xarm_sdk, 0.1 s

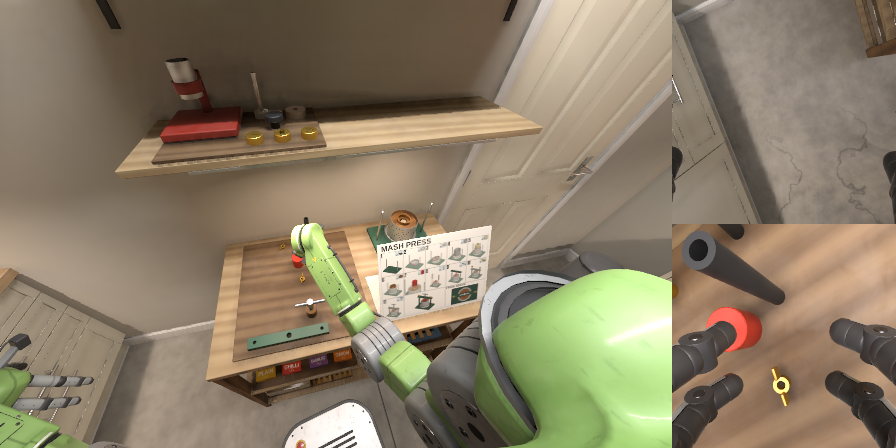R 608 -122 991, 43 -10 -90, -63 -75 -22, 54, tips 18 -35 146, 18 35 147, -18 34 147, -18 -35 146. L 421 540 1076, 27 6 -96, -49 -85 -19, 126, tips 18 74 147, 18 -74 147, -18 -74 147, -18 74 147. Base. Head -21 46. Camera 108 -27 1679, 65 -25 -72, -36 -93 0
right.set_servo_cartesian([608.0, -122.0, 990.6, -166.2, -22.6, -45.3])
right.set_gripper_position(364)
right.move_thumb(18.4, -35.2, 146.5)
right.move_index(18.4, 34.9, 146.6)
right.move_middle(-18.4, 34.3, 147.0)
right.move_ring(-18.4, -35.0, 146.5)
left.set_servo_cartesian([421.0, 539.9, 1076.0, -168.7, -11.4, -32.0])
left.set_gripper_position(850)
left.move_thumb(18.4, 74.0, 146.6)
left.move_index(18.4, -74.1, 146.5)
left.move_middle(-18.4, -74.1, 146.5)
left.move_ring(-18.4, 74.1, 146.5)
base.move(0.0, 0.0, 0.0)
head.move(-21.0, 46.0)

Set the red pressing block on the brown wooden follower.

right.set_servo_cartesian([623.2, -77.3, 976.8, -168.4, -21.8, -43.5])
right.set_gripper_position(365)
right.move_index(18.4, 34.5, 146.7)
right.move_middle(-18.4, 34.6, 147.0)
right.move_ring(-18.4, -35.2, 146.7)
left.set_servo_cartesian([421.1, 540.2, 1075.8, -168.7, -11.4, -32.0])
